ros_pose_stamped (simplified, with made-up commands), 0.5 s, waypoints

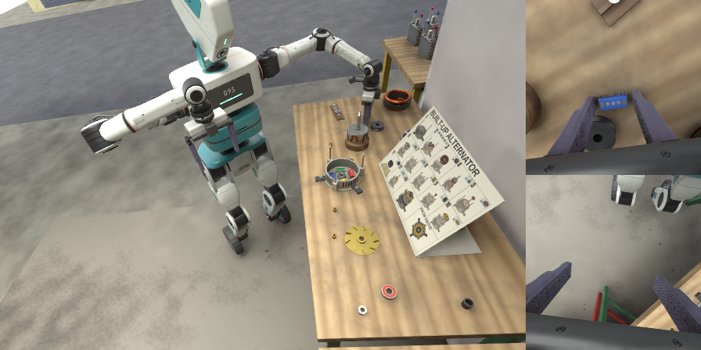R 333 -167 254, 0 0 -100, 0 100 0, 128. L 318 583 20, 0 0 -100, -56 83 0, 57. Base. Camera 1092 -342 887, -65 27 -71, 53 83 -16
right_pose: {position: {x: 0.3325, y: -0.1672, z: 0.2535}, orientation: {x: 0.000, y: 1.000, z: 0.001, w: 0.000}}
right_gripper: {position: 0.1280}
left_pose: {position: {x: 0.3183, y: 0.5833, z: 0.0202}, orientation: {x: 0.295, y: -0.956, z: 0.002, w: 0.000}}
left_gripper: {position: 0.0572}
base: {forward: 0.0000, left: 0.0000, turn_left: 0.000}

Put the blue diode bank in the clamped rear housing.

right_pose: {position: {x: 0.3323, y: -0.1677, z: 0.2539}, orientation: {x: 0.000, y: 1.000, z: 0.001, w: 0.001}}
left_pose: {position: {x: 0.3184, y: 0.5832, z: 0.0204}, orientation: {x: 0.295, y: -0.956, z: -0.002, w: 0.000}}
left_gripper: {position: 0.0308}
base: {forward: -0.0002, left: 0.0000, turn_left: 0.000}
